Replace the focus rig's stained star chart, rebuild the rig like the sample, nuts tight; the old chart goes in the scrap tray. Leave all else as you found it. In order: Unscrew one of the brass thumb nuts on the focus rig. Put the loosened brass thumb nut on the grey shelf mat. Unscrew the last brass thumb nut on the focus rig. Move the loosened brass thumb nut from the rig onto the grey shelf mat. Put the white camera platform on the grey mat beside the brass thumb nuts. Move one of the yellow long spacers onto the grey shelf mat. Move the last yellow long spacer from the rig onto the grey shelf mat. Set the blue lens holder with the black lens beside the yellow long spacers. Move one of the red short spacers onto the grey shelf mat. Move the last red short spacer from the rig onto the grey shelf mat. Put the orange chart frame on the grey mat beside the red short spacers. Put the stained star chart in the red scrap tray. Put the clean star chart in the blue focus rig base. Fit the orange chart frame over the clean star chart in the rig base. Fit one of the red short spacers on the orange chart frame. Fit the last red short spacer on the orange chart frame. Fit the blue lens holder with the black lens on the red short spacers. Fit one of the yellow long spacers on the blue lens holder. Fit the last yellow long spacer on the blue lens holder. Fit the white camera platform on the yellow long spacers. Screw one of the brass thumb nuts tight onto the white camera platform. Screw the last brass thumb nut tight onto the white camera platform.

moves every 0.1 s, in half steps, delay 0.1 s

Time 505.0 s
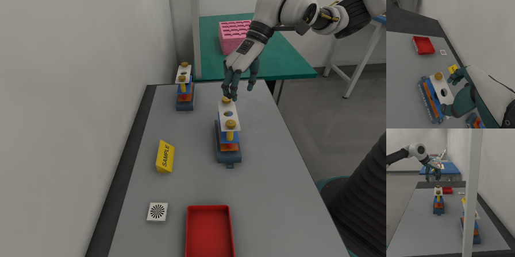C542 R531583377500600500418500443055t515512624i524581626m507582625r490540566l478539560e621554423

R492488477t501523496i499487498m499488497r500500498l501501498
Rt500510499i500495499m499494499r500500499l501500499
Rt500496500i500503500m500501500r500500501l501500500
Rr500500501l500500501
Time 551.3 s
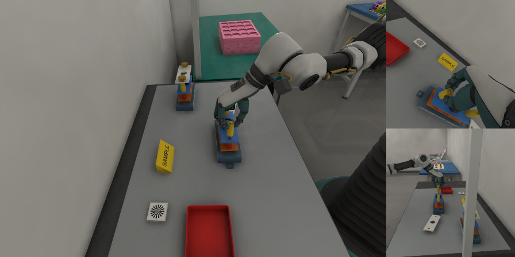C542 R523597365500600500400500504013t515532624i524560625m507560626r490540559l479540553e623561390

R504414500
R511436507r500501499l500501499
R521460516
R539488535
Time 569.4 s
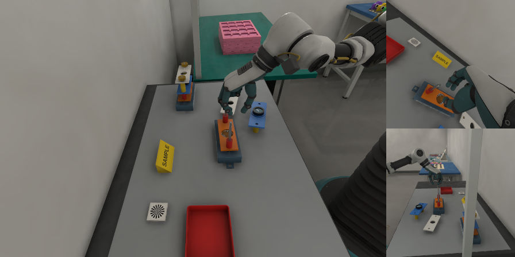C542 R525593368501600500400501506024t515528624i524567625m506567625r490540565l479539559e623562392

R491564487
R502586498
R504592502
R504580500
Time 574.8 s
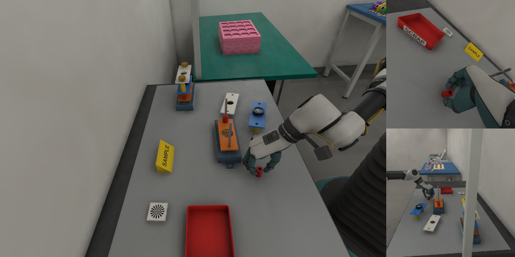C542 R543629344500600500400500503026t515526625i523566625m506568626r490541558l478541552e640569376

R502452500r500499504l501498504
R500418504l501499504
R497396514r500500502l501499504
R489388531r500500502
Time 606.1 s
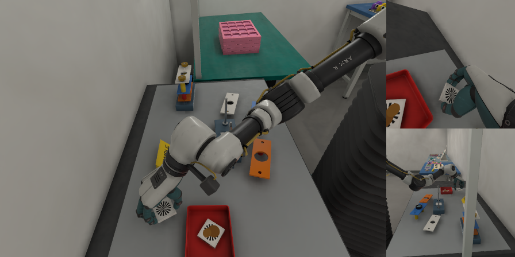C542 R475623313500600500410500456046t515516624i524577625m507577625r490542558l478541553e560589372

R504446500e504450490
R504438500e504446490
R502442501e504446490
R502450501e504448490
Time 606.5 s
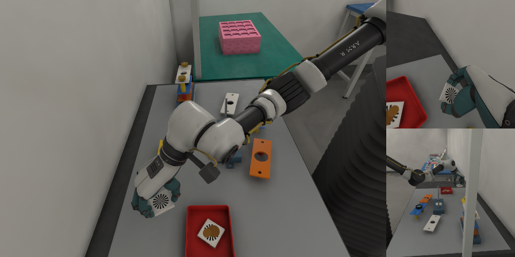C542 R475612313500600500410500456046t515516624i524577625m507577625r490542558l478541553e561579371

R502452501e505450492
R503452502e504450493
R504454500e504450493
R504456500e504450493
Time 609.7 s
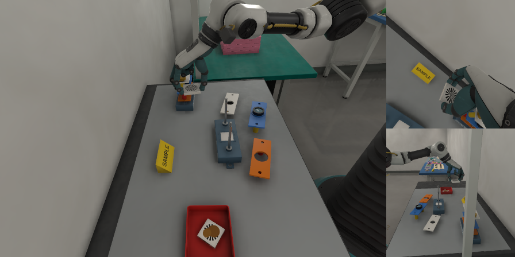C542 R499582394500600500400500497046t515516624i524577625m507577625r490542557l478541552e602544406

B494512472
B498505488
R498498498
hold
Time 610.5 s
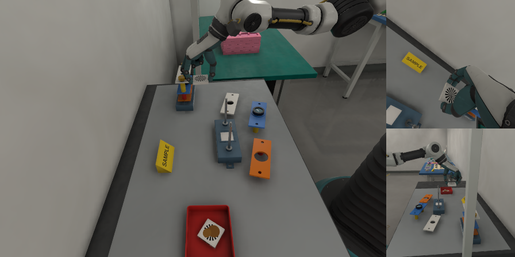C542 R504582402500600500400500502046t515516624i524577625m507577625r490542557l478541552e608544409

hold
hold
hold
Rt500507499
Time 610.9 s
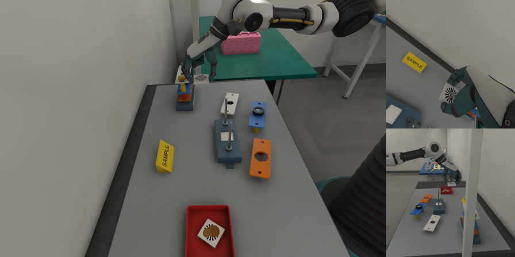C542 R504582402500600500400500502046t515516624i524577625m507577625r490542557l478541552e608544409

R506496499
R513500489
R522508476
R536518457
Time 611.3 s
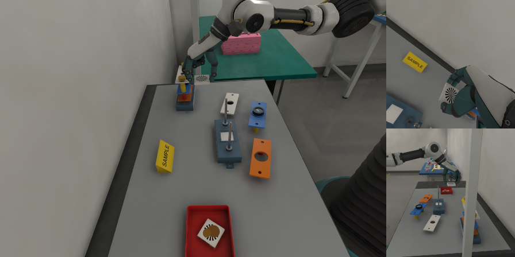C542 R505583400500600500400500502046t515515624i524577625m507577625r490542557l478541552e609546409

R547526444
R556532433
R558532429
R557532429500502500500
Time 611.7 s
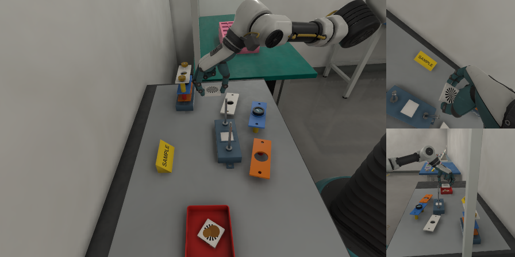C542 R515589389500600500400500502046t515515624i524577625m507577625r490542557l478541552e617554407

R552530436
R540522451
R529514466
R516504481
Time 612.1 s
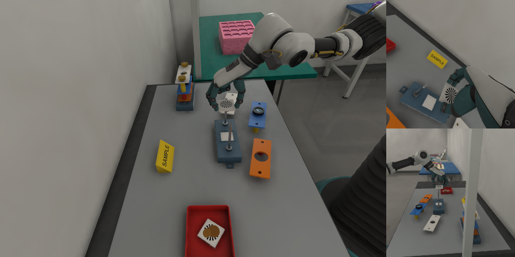C542 R523595378500600500400500503046t515515624i524577625m507577625r490542557l478541552e623561402

R509500493
hold
hold
hold
R502512500
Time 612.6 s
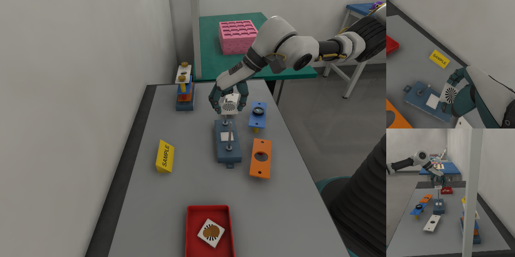C542 R523595378500600500400500503046t515515624i524577625m507577625r490542557l478541552e623561402

R504534502
R504566502
R504586502
R504598500
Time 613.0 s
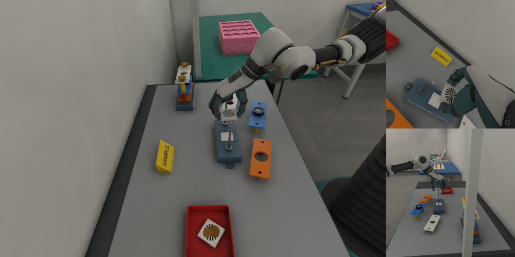C542 R523607378500600500400500503046t515515624i524577625m507577625r490542557l478541552e625562400

R504594498t499507500
R502572500
R502548498
R502522500
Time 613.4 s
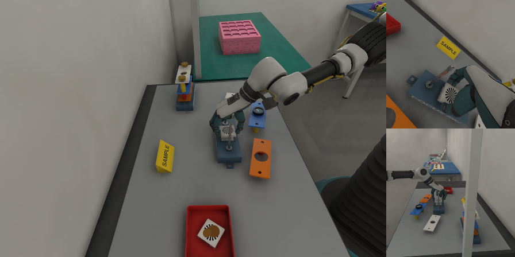C542 R523622378500600500400500503046t514515625i524576625m507577625r490542557l478541552e626563396

hold
hold
hold
R502498500500504500500
R502502498500506500500t501508499
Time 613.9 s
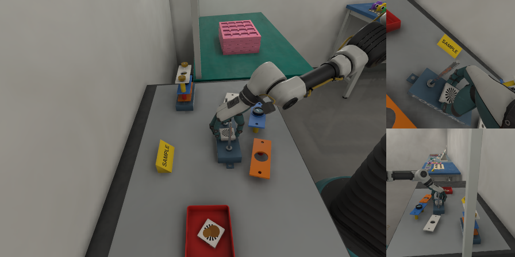C542 R523624378500600500400500504046t514515625i524576625m507577625r490542557l478541552e626563396

R502506498
R502506498
R502502500
hold
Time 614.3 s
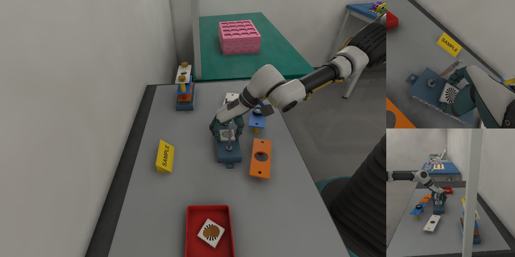C542 R523625378500600500400500506046t514516625i524577625m507577625r490542557l478541552e625563394

hold
R502498500t501504500i500498500m500498500
R502500500t499500500i500499500m500499500
Rt500498500i500502500m500502500
Rt500496500i500505500m500505500
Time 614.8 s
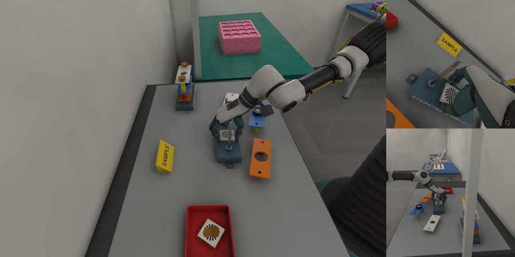C542 R523625378500600500400500506048t514514625i524577625m507577625r490542557l478541552e625563394

Rt500491500i500510500m500510500r500500502l500500502
R504496498t501490500i500509500r500498503l500500503
R504482498t501491499r500499506l500499503
R506468499t501498500i500501500l501498504
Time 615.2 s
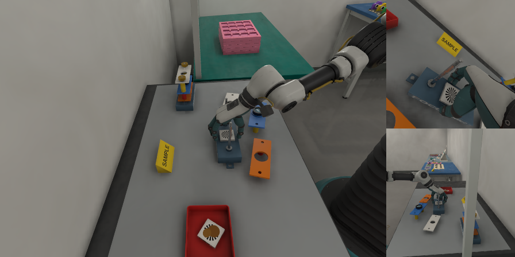C542 R523625378500600500400500506067t515505625i524587625m507587625r490540561l478541554e625563395

R516464499500502500500t500501500r500500504
R532472497500506500500t500502500l501499504
R563480492500510500500r500500502l500500502
R588482486500514500500t500501500l500500502
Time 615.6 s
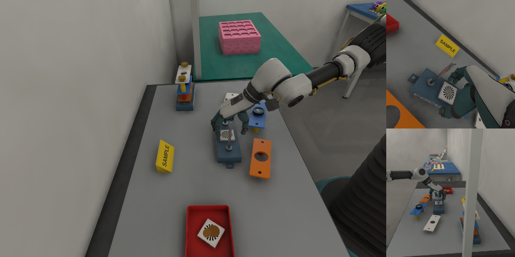C542 R529620377500600500400500509066t515506624i524587625m507587625r490540565l479539559e631566398

R604484481500518500500
R603486475500520500500r500500501
R584494453500522500500
R558502429500522500500
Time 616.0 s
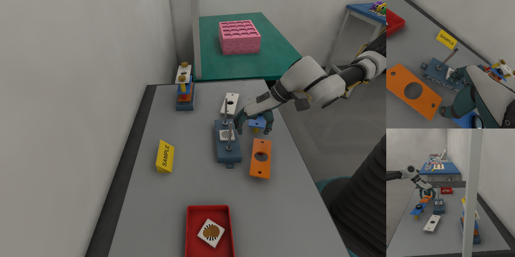C542 R548618372499600500402499522065t515507625i524586625m507587625r490540566l479539559e646573399

R518512409500518500500
R486518406500512498500
R471516423500508498500
R475512446
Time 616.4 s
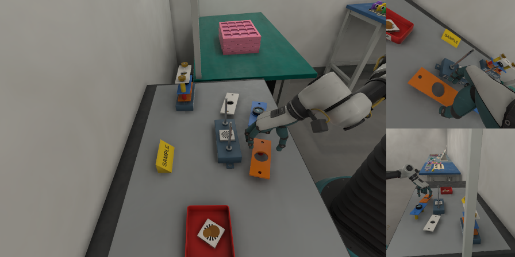C542 R548621356500600500405500531065t515507625i524586625m507587625r490540566l479539559e645572382

R488506473
hold
R502494498
hold
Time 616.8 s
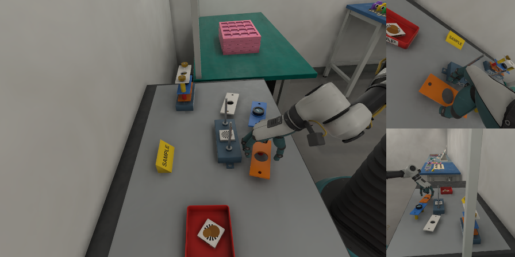C542 R546622352500600500405500532065t515507625i524586625m507587625r490540566l479539559e643571378

hold
hold
R502506500
R502516502500500502500
R502522502
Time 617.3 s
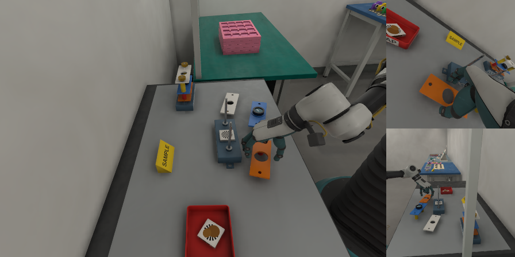C542 R546623352500600500405500532065t515507625i524586625m507587625r490540566l479539559e643571378

R502520500t500505500i500495500m500494500
R502510500t500510500m500490500
R502504498i500495500m500495500
Rt500504500i500495500m500495500
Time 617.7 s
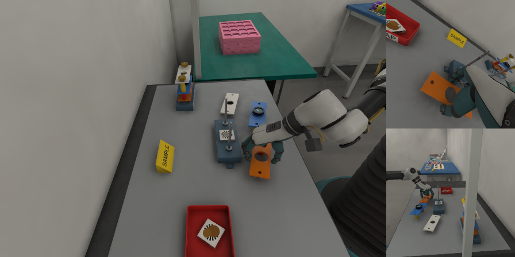C542 R546627353500600500405500532054t515513625i524582625m507581625r490540566l479539559e643571378

Rt500499500i500499500m499500500
Rt500504500i500498500m500496500r500500499
Rt501511499i499496500m500495499r500500497l501501498
Rt501516498i499494499m500493499
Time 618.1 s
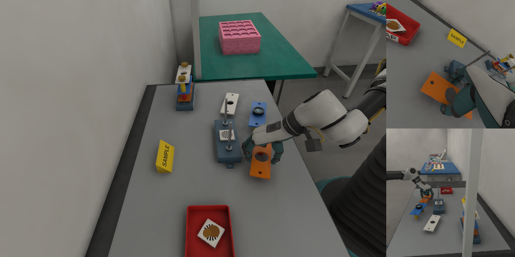C542 R546627352500600500405500532053t515513625i524581626m506580625r490540565l479539559e642570378

Rr500500497l501500497
Rt500515498i500492499m500491498r500500497l500500497
R502486500
R502468500r500500497l500500498
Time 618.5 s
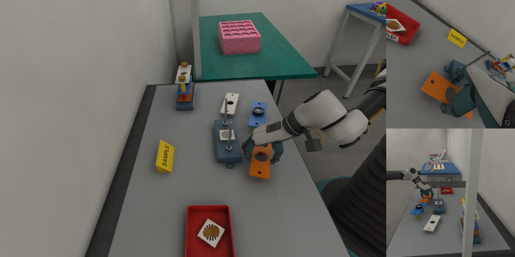C542 R546626352500600500405500532051t515514624i524580625m507580625r490540561l479540555e643571378

R502440500r500500497l500501498
R500412502
R493394511500496500500t501515498r500501497l500501498
R480390524500492500500
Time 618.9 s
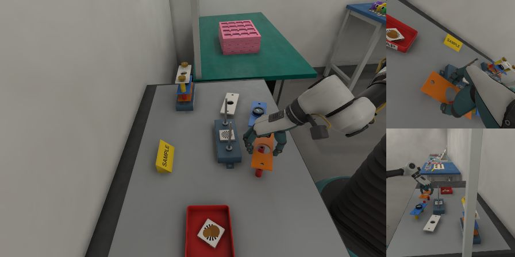C542 R545612353499600500405499531051t515514624i524580625m507580625r491541558l479540553e642571379

R466398539500486500500
R455404552500482500500r499501499l500501498
R448420564500480498500
R439442573500476500500
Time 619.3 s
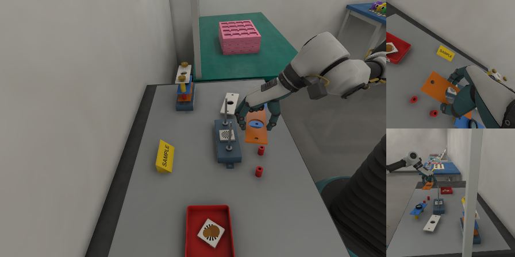C542 R537595363500600499402500521051t515514624i524580625m507580625r490542557l478541551e633567388

R437470575500476500500r500501499
R440496571500476500500
R453512554500482500500
R471522534500488500500
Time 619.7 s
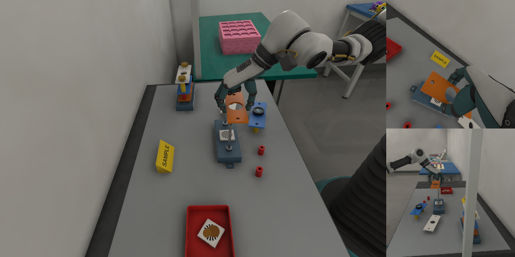C542 R525593376501600500400501505051t515514624i524580625m507580625r490542556l478542551e624561401

R489520515
R500510504
R504500502502500502500
R504496500
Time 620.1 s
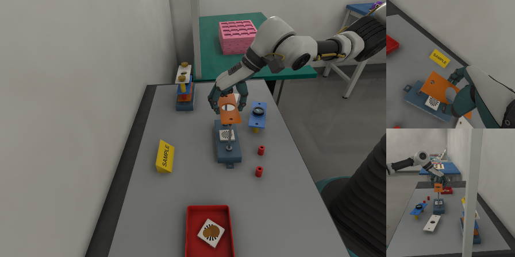C542 R523596378500600500400500503051t515514624i524580625m507580625r490542556l478542551e623561402

hold
hold
R502498498
R504500496500502500500
R504502496
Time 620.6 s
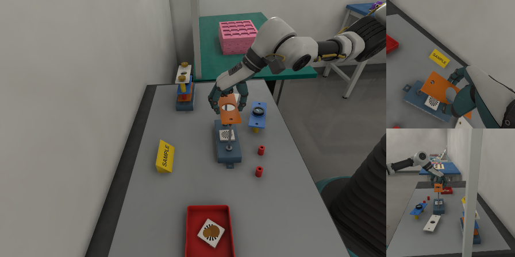C542 R523596378500600500400500503051t515514624i524580625m507580625r490542556l478542551e624561402

R504506498
R502506500
R502506500
R502502500
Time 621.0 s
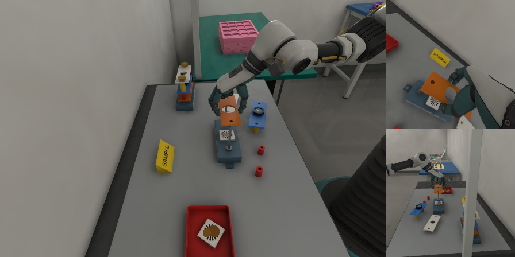C542 R523598378500600500400500504051t515514624i524580625m507580625r490542556l478542551e624561402

hold
hold
R504508500
R504520500
R504532500
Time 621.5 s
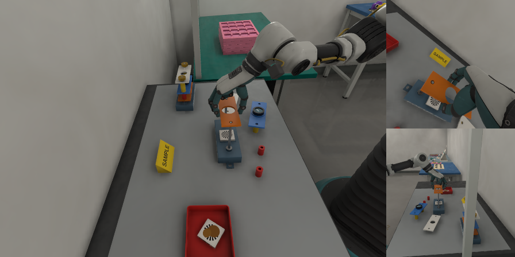C542 R523600378500600500400500504051t515514624i524580625m507580625r490542556l478542551e624562401

R504536500t502515498
R504550498
R502564498
R502572498
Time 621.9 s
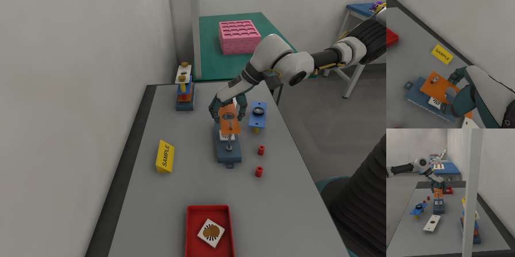C542 R524609378500600500400500504051t515514624i524580625m507580625r490542556l478542551e626563399

R502572500
R504560500
R504542500
R502518500
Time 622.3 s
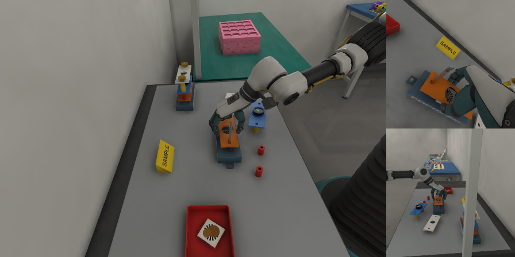C542 R524622378500600500400500504051t516514624i524580625m507580625r490542556l478542551e626563396

R502504498
hold
hold
hold
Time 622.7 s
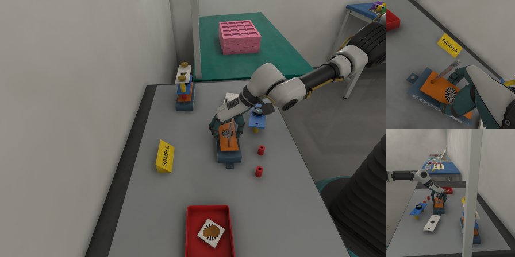C542 R523624378500600500400500504051t516514624i524580625m507580625r490542556l478542551e626563395

Rt501508500i499496500m500496500
R502498500t499500500i500499500m500499500
Rt500498500i500502500m500502500
Rt500496500i500504500m500504500
Rt500495500i500506500m500506500r500499502l500499501
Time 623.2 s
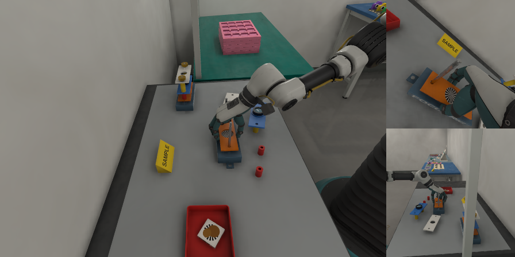C542 R523624378500600500400500504056t516511625i524582625m507582625r490542556l478542551e625563395

R504494500r500497503l501498505
R504480498t500498500i500502500m499502500r500498506l500499504
R504466498t500506500i500493500m499493500r500499509l501499508
R512464497t500512500i500488500m499488500r500500507
